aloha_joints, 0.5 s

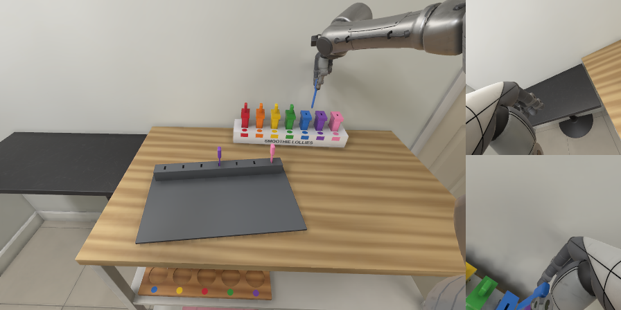R joints 105 71 -118 70 96 -45 44, 784 -561 1042, 0 0 -100, 92 -38 0, 8, tips 16 33 134, 18 64 135, 7 48 68, -11 47 60. L joints 61 89 -31 129 82 -85 57, 561 352 1128, 0 0 -100, -100 0 0, 104, tips 9 10 133, 25 -112 135, 7 -113 135, -11 -113 131. Torso joints 639. Base. Head -18 39. Camera 136 -27 1349, 73 -24 -63, -31 -95 0
[1.063, 1.553, -0.542, 2.248, 1.425, -1.482, 0.992, 1.00, 0.009, 0.010, 0.133, 0.025, -0.112, 0.135, 0.007, -0.113, 0.135, -0.011, -0.113, 0.131, 1.837, 1.245, -2.066, 1.223, 1.668, -0.786, 0.776, 0.07, 0.016, 0.033, 0.134, 0.018, 0.064, 0.135, 0.007, 0.048, 0.068, -0.011, 0.047, 0.060, 0.639, 0.000, 0.000, 0.000, -0.319, 0.683]

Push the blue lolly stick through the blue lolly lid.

[1.062, 1.554, -0.542, 2.248, 1.426, -1.482, 0.992, 1.00, 0.009, 0.010, 0.133, 0.025, -0.112, 0.135, 0.007, -0.113, 0.135, -0.011, -0.113, 0.131, 1.807, 1.226, -2.076, 1.245, 1.626, -0.753, 0.889, 0.00, 0.020, 0.061, 0.123, 0.022, 0.036, 0.123, 0.007, 0.048, 0.068, -0.011, 0.046, 0.060, 0.639, 0.000, 0.000, 0.000, -0.316, 0.684]
